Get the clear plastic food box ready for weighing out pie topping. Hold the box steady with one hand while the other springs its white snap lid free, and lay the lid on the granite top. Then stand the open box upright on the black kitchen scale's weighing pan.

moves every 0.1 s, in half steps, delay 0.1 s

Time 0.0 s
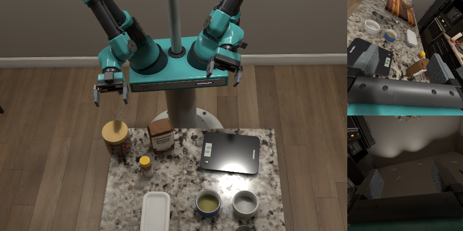C554 R422790475504515401600497504094 L523783490479516404409461514094

hold
R507504491503494508500
R518510476506484521500
R530516461510472537500
R539520450511464549500
R544522443510458555500
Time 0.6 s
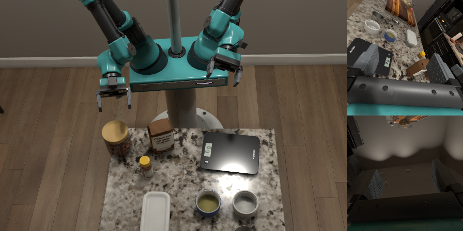C554 R428793467518524405595521523094 L523783490479516404409461514094

R544520441508456555500
R544520439506454558500
R544520439504452560500
R542520441502452558500
R542520441500450556500
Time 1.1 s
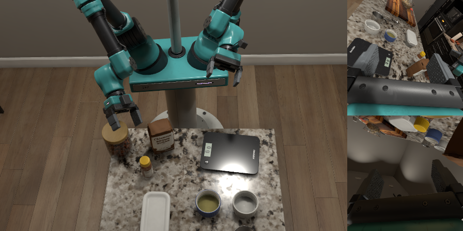C554 R440799450538545419552562559094 L523783490479516404409461513094

R542520441498450557500
R540520443496450559500
R538520446496450559500
R536520446496450559500
R533520448498450557500
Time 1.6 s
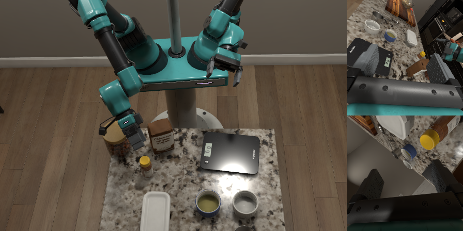C554 R451805434541567438480573566094 L523783490479516404409461513094

R531520448498450557500
R531520448498450557500
R529522453500450556500
R525524455502450556500
R524524457502450556500
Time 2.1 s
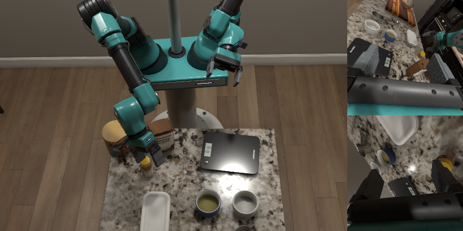C554 R458810422527585454424548544094 L523783490479516404409461513094

R520522462504456552500
R516522466506458552500
R513520472507464544500
R510514481505476532500
R505508489502486518500
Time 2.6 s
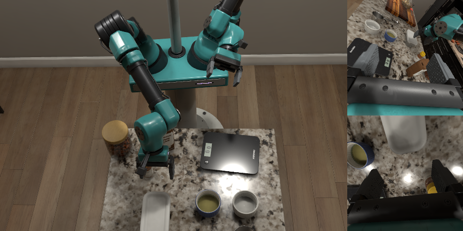C554 R463816413502594465401506509094 L523783490479516404409461513094

R502504496
R500500500500500502500
R500500500
R500500500500500500476
R498520500498500498500
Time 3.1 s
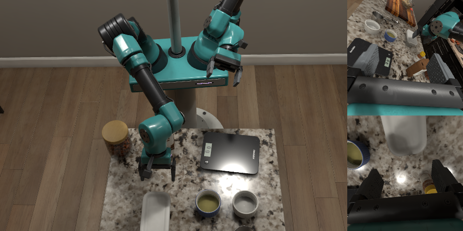C554 R463817412498594466400500505091 L523783490479516404409461514094

R494548503494500499500
R492568501490502501500
R492572499488502501500
R495568492490500501500
R497556486
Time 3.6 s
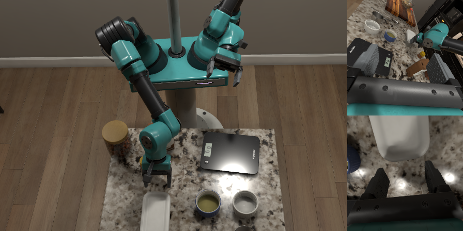C554 R461833411497591458400499506070 L523783490479516404409461514094

R498544484
R498530484
R499518488
hold
hold
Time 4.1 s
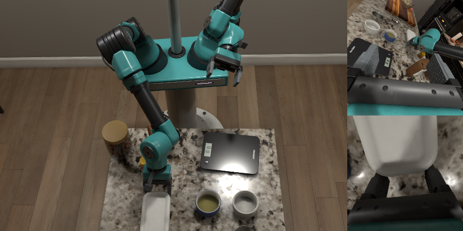C554 R461840408497591458400500506070 L523783490479516404409461514094

R500500500500500498460
R500500500500500498460
R500500500500500500460
R500500500500500500490
R500500500500500500460
